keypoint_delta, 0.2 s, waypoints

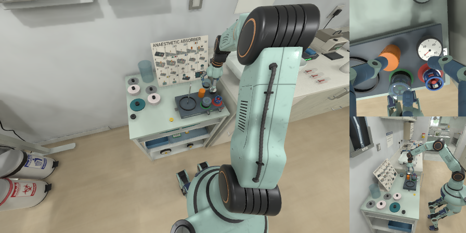R 227 543 565, 0 100 -1, 88 0 -47, 67, tips 0 -42 147, 36 20 147, -36 21 147. Base. Head -20 59. Camera 681, 0 86 52, 100 0 0

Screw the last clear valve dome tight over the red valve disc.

R510510550486499475514500529t500500500i500500500m500500500
